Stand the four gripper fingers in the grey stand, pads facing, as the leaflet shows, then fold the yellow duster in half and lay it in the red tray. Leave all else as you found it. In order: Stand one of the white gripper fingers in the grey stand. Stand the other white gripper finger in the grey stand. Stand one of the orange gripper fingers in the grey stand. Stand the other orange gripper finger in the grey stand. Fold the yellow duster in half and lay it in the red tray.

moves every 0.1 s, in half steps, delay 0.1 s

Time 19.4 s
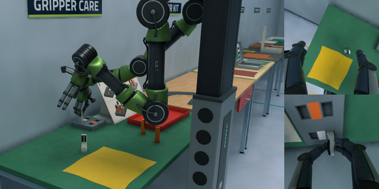C515 R419651702479597513452502412013t500485645i512515646m488515645e504572666 L429596583458591507516500599126t500575645i512426647m488426647e520596559

hold
Rt500508497i500494498m500493498 L486506483503488498500
R502500499t500502499i500498499m500498499 L470514462508474491500
Rt500499500i500501500m500501500 L451524437516452485500
R502494499t500498500i500502500m500502500 L439532421520436480500
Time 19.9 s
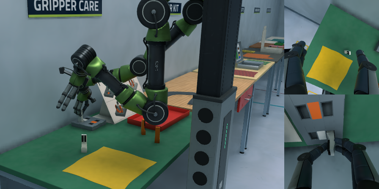C515 R419651702479597513452502412013t500484645i512515646m488515646e504571666 L427598581459591506510498600126t500575645i512426647m488426647e519596559

R502476499t500497500i500504500m500504500 L431536412523424477500
R503454498t500495500i500505500m500505500 L432534413523424477500
R505432491t500487500i500512500m500513500 L442528426519438482500
R510424477500498500500i500511501m500511501 L457520442513456487500
R515426445500492500500i500509501 L476512466506476495500
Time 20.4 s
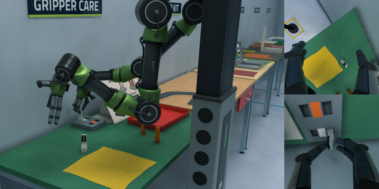C515 R419645701479597513452502412026t500478645i512521646m488521646e506574665 L413605563473596504461485591126t500575645i512426647m488426647e510596558

R524438410500486500500 L491504485502488499500
R530458383500480500500
R534478367498474501500m500501500
R533492360498470501500
R533500360498468501500
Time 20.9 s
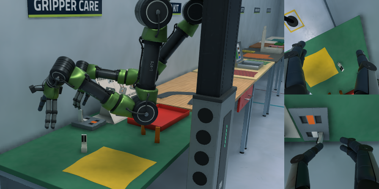C515 R423633683477597511462502408043t500469645i512529647m488529646e516581657 L410607559475597504450483585126t500575645i512426647m488426647e508596558

R532502359498468501500
R533504360497466500500
R535504359497466500500
R535504359497466500500
R533504360498468501500
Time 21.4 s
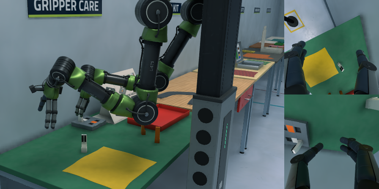C515 R430633652475597505485501401043t500469645i512529647m488530646e526587648 L410607559474597504450483585126t500575645i512426647m488426647e508596558

R533506360498470501500
R531514364498474501500
R528522374498476501500
R523536406
R516542442499490498500
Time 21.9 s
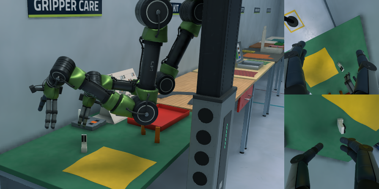C515 R436636623474597499506500400043t500469645i512529647m488530646e531588640 L410607559474597504450483585126t500575645i512426647m488426647e508596558

R509534475499496498500
hold
R504504499498500501500
R503500500
hold
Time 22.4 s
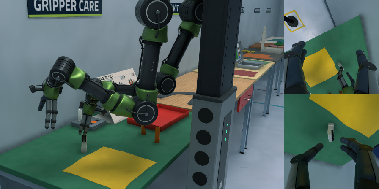C515 R438642615475597497510500401043t500469645i512529647m488530646e531587638 L410607559474597504450483585126t500575645i512426647m488426647e508596558

hold
hold
hold
R502498503 L504498502
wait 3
R506522501500504500500t500504500i500495500m500496500
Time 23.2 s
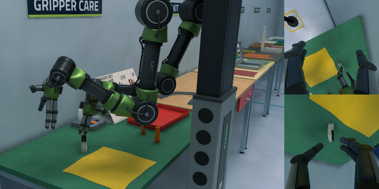C515 R438642616474597497510500401043t500469645i512529647m488530646e532588638 L410607559474597504450483585126t500575645i512426647m488426647e508596558

R508544501498508501500m500495500
R510556503t500504500i500495500
R507550502498506501500t500504500i500495500m500495500
R504536502t500504500i500495500m500495500
R503522500t500504500i500495500m500495500
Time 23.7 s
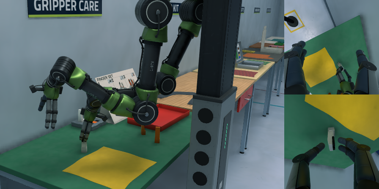C515 R439651616474597498506499400032t500474645i512523647m488524646e532588638 L410607559474597504450483585126t500575645i512426647m488426647e508596558

R503512500500500500500t500504500i500495500m500495500
Rt500504500i500495500m500495500
Rt500504500i500495500m500495500
Rt500504500i500495500m500495500
Rt500504500i500495500m500495500
